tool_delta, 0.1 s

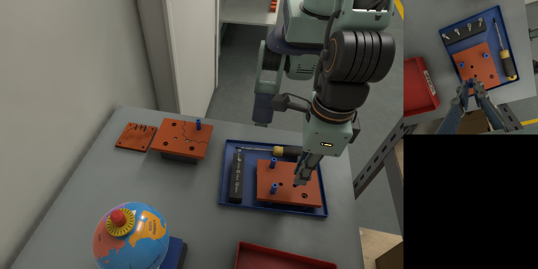R 198 484 312, -1 100 -1, 25 1 97, 12. Base. Camera 589, -2 75 66, 100 3 0

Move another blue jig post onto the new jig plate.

R476495519501499500488 B500500500
